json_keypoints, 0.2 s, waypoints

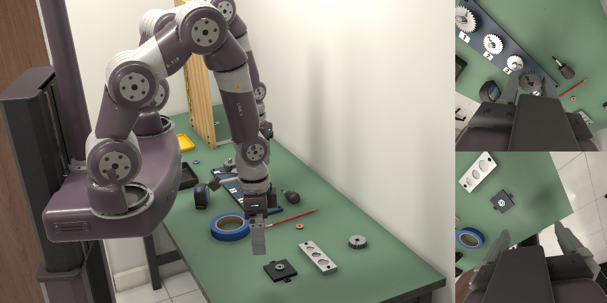R 331 -114 177, 0 0 -100, 0 -100 0, 94. L 329 395 115, -1 0 -100, 85 -53 -1, 47. Base. Camera 374 -1259 933, -7 90 -43, 99 3 -10
{"right": {"points": [331.1, -113.5, 296.9, 330.8, -56.7, 176.8, 330.8, -170.7, 177.0]}, "left": {"points": [329.6, 394.6, 235.0, 357.3, 376.6, 114.8, 300.1, 412.4, 115.2]}, "base": [0.0, 0.0, 0.000]}

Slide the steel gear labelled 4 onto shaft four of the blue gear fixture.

{"right": {"points": [331.0, -113.7, 296.8, 330.9, -56.7, 176.8, 330.9, -170.7, 176.8]}, "left": {"points": [322.8, 379.2, 231.9, 345.9, 375.5, 111.8, 297.9, 381.8, 112.1]}, "base": [0.2, -0.1, 0.000]}
